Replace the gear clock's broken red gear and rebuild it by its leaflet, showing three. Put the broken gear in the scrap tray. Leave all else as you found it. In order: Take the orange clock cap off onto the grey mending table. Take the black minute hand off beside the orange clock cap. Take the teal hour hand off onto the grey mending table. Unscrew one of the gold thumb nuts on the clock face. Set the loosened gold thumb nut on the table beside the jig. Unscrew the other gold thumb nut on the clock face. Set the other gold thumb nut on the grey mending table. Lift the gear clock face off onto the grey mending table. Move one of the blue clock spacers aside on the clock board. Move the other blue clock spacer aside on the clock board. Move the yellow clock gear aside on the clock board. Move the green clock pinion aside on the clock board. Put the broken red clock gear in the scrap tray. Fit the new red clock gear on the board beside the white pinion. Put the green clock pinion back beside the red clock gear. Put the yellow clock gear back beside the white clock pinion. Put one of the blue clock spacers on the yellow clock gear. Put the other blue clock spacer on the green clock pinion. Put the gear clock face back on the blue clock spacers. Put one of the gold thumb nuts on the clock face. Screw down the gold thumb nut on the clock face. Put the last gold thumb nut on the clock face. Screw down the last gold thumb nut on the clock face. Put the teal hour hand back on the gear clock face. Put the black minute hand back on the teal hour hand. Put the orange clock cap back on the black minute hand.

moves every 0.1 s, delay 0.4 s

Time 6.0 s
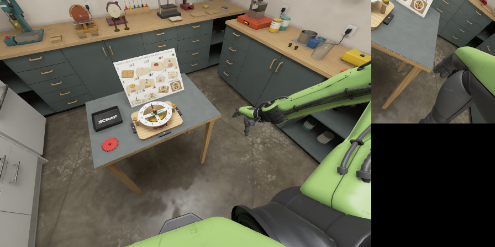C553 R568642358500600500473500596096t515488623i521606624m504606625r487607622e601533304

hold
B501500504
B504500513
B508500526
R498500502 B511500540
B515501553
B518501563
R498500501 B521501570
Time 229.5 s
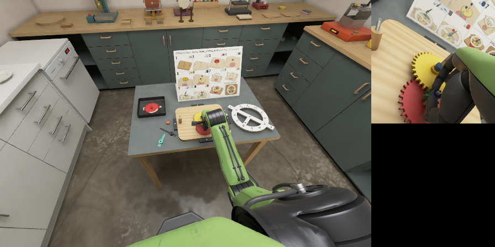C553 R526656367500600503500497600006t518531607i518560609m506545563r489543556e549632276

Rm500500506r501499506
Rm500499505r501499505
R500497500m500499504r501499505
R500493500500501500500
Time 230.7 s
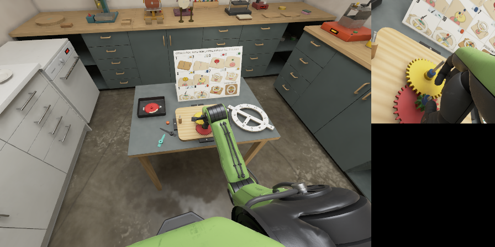C553 R526648367500600503502497600017t517524607i517570608m506543574r490540566e549631278

R500488500
R500494500
hold
hold
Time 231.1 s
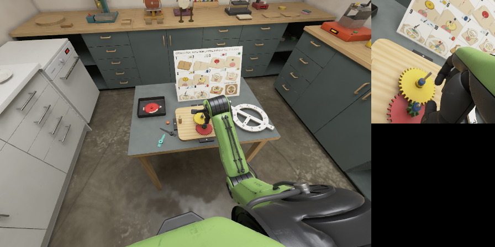C553 R526638367500600504504496600017t517525607i517570608m506543574r490540566e548629283

hold
Rt501498504i500503506m500500504
Rt501488513i500514515m499505522
Rt502475517i501527516m498527543
Rt500468512i504530509m498552545
Rt498476504i505517503m498555528
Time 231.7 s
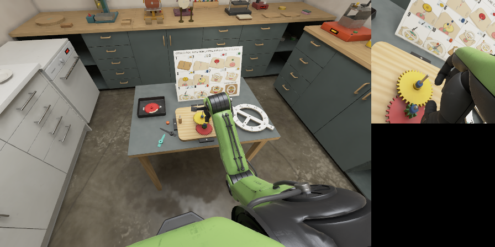C553 R526636367500600504505496600018t517524607i517570608m506543574r490540566e548629284

Rt497488499i506508499m503536507
Rt498495498m502518499
Rt499498499m502507499
Rt499503501i501494501m501495500
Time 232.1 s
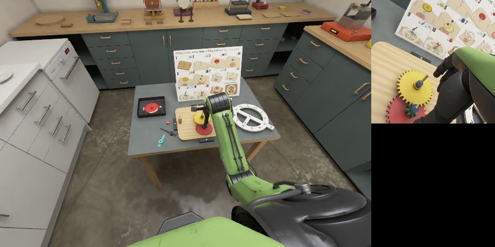C553 R526636368500600504505496600080t518496625i519602625m504579623r490540566e548629284

R505501502500502500500t499512501i500486501m500487500
R511501505500505500500t500516501i500486500
R519502508500508500500i500489499m500488500
R526503510500511500500t500511500i500489500m500488501
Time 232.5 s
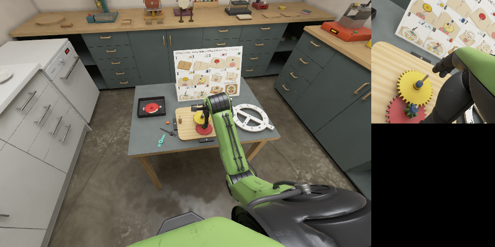C553 R526636367500600504505496600096t516488623i524605624m506606625r490540566e548629284

R533504512500514500500t500514500i500487500m500488500
R538504513500515500500t500514500i500488500m500488500
R540504514500516500500t500503500i500499500m500499500
R541505514500516500500t500507499i500497500m500496499r500500498
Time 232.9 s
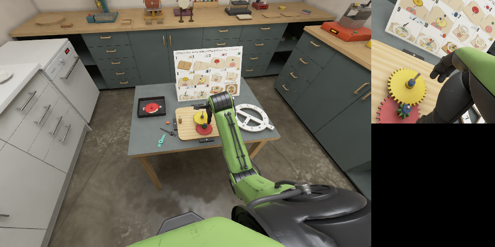C553 R531636370500600503513496599070t515504624i524588625m506590625r490540566e551628285

R541507514500516500500t500502500m500496500r499500500
R542509514500516500500t500503500i500496500
R543511514500515500500t500504500i500497500m500498500
R543513515500515500500t500499500i500500501
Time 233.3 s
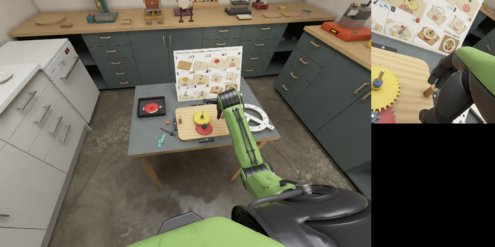C553 R546638375501600503534497594048t515516624i524578625m506579625r490540566e560624288

R542515515499514500500t499500500i500500501
R541516514499513500500t500499500i500501500
R541516513499512500500i500500499
R541517513500511500500m500499500
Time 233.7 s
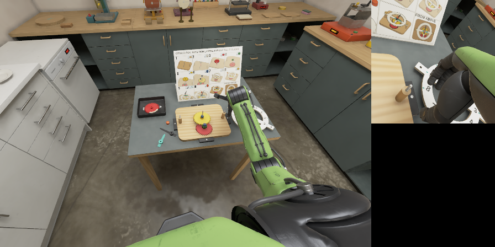C553 R563643381501600502554497584039t515520624i524574625m506575625r490540566e568620291

R537516512500509500500
R531515510500507500500
R520514506
R510513502
